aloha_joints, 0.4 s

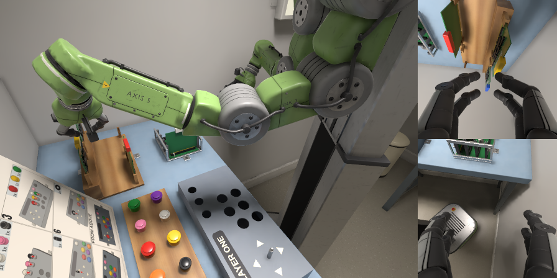R joints 77 -59 61 91 84 -136 26, 237 -301 76, 44 37 -82, 69 -72 4, 126, tips 18 -74 147, 18 74 147, -18 74 147, -18 -74 147. L joints 10 -1 57 58 67 -109 -106, 634 158 221, 43 -47 -77, 74 68 0, 25, tips 18 20 146, 18 -21 146, -18 -20 146, -18 21 146. Torso joints 814. Base. Camera 266 609 551, 6 -80 -60, -99 -10 3
[0.174, -0.018, 0.991, 1.007, 1.175, -1.894, -1.851, 0.20, 0.018, 0.020, 0.146, 0.018, -0.021, 0.146, -0.018, -0.020, 0.146, -0.018, 0.021, 0.146, 1.342, -1.031, 1.057, 1.582, 1.458, -2.379, 0.446, 1.00, 0.018, -0.074, 0.147, 0.018, 0.074, 0.147, -0.018, 0.074, 0.147, -0.018, -0.074, 0.147, 0.814, 0.000, 0.000, 0.000]

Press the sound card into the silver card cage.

[0.219, 0.195, 0.873, 0.832, 1.274, -1.944, -2.036, 0.20, 0.018, 0.020, 0.147, 0.018, -0.020, 0.146, -0.018, -0.021, 0.146, -0.018, 0.021, 0.147, 1.346, -1.032, 1.058, 1.582, 1.460, -2.383, 0.444, 1.00, 0.018, -0.074, 0.147, 0.018, 0.074, 0.147, -0.018, 0.074, 0.147, -0.018, -0.074, 0.147, 0.814, 0.000, 0.000, 0.000]
